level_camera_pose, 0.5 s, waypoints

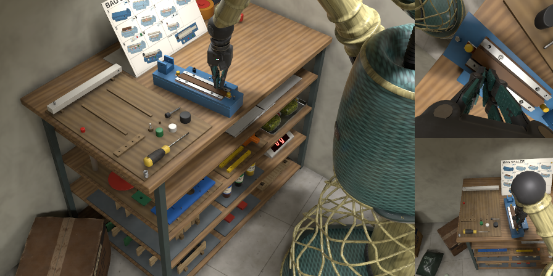R 49 1196 1508, 1 100 4, -98 0 20, 7. Base. Camera 1276, 0 70 71, 100 0 0
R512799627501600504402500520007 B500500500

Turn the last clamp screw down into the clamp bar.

R513799627502600504410500543000
